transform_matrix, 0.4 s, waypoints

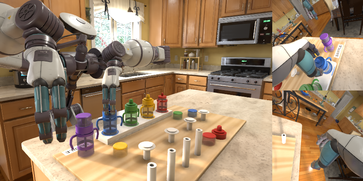R 839 -506 221, 1 0 -100, 88 -48 0, 80, tips 21 8 154, 34 109 155, 9 108 155. L 652 -201 148, -1 -1 -100, -76 65 0, 60, tips 21 -18 153, 34 -98 154, 9 -98 154. Base. Camera 1218 -667 373, -65 73 -21, 74 67 0
right matrix: 0.480 0.877 0.006 0.839 0.877 -0.480 0.005 -0.506 0.007 0.003 -1.000 0.221; gripper: 0.080; thumb: 0.021 0.008 0.154; index: 0.034 0.109 0.155; middle: 0.009 0.108 0.155
left matrix: -0.649 -0.761 -0.007 0.652 -0.761 0.649 -0.007 -0.201 0.010 0.001 -1.000 0.148; gripper: 0.060; thumb: 0.021 -0.018 0.153; index: 0.034 -0.098 0.154; middle: 0.009 -0.098 0.154
base: 0.000 0.000 0.000

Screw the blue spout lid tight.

right matrix: 0.480 0.877 0.006 0.839 0.877 -0.480 0.005 -0.507 0.007 0.003 -1.000 0.221
left matrix: 0.071 -0.997 -0.001 0.653 -0.997 -0.071 -0.006 -0.203 0.006 0.001 -1.000 0.149
